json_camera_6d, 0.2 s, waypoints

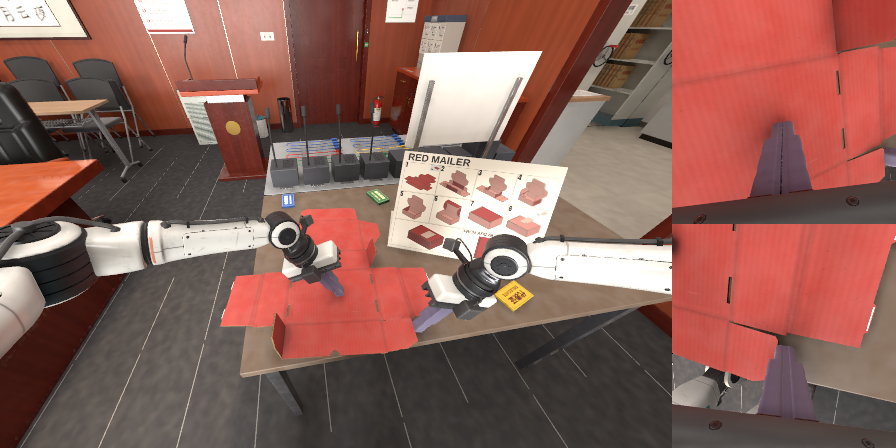R 197 240 532, -33 72 61, 94 20 27, 0. L 7 178 602, 45 64 62, 89 -35 -28, 0. Base. Head -4 42. Camera 552, 0 -74 -67
{"right": {"position": [0.197, 0.240, 0.532], "rotation": [-0.078, -0.666, 0.742, 0.942, 0.195, 0.274], "gripper": 0.000}, "left": {"position": [0.007, 0.178, 0.602], "rotation": [-0.032, -0.682, 0.731, 0.895, -0.345, -0.283], "gripper": 0.000}, "base": [0.000, 0.000, 0.000], "head": [-0.071, 0.739]}

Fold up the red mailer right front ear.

{"right": {"position": [0.187, 0.229, 0.526], "rotation": [-0.078, -0.673, 0.735, 0.894, 0.278, 0.350], "gripper": 0.000}, "left": {"position": [0.009, 0.190, 0.609], "rotation": [-0.026, -0.673, 0.739, 0.900, -0.337, -0.276], "gripper": 0.005}, "base": [0.000, 0.000, 0.001], "head": [-0.071, 0.739]}
